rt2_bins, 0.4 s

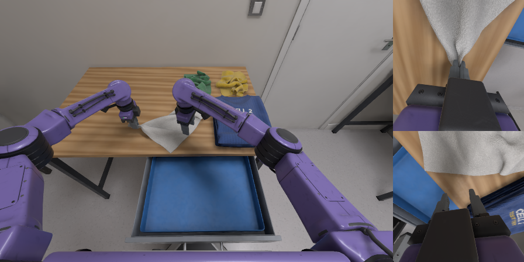R 579 35 937, 5 -3 -100, 93 -37 5, 50. L 627 299 891, 0 0 -100, -100 -2 0, 5. Base. Head 0 52. Camera 126 0 1488, 62 0 -79, 0 -100 0

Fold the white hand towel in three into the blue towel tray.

0 121 165 114 127 124 99 119 128 128 128 128 128 128 255 128 128 128 128 128
